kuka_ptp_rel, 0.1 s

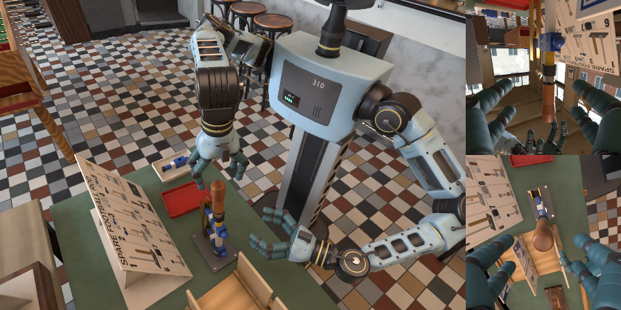R joints 118 -4 -104 55 -58 94 79, 505 47 390, 0 0 -100, -92 40 0, 68, tips 19 -41 131, 19 43 132, -19 43 132, -19 -43 132. L joints 4 63 -27 107 -26 44 -12, 454 154 234, 33 -94 -6, 94 33 1, 68, tips 19 41 131, 19 -43 131, -19 -43 131, -19 43 131. Torso joints 686. Base. Camera 768 351 847, -51 -50 -70, -72 69 3

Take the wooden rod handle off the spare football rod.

R: PTP_REL {A1 -0.02, A2 -0.05, A3 0.00, A4 -0.08, A5 0.00, A6 0.02, A7 -0.02}
R: GRIP(50.0)
R: SET_index({index_x 0.0, index_y -2.5, index_z 0.0})
R: SET_middle({middle_x 0.0, middle_y -3.0, middle_z 0.0})
R: SET_ring({ring_x 0.0, ring_y 3.0, ring_z 0.0})
L: PTP_REL {A1 -0.18, A2 -0.16, A3 0.01, A4 -0.03, A5 0.24, A6 -0.19, A7 -0.28}
L: GRIP(49.8)
L: SET_index({index_x 0.0, index_y 2.6, index_z 0.0})
L: SET_middle({middle_x 0.0, middle_y 2.6, middle_z 0.0})
L: SET_ring({ring_x 0.0, ring_y -2.5, ring_z 0.0})
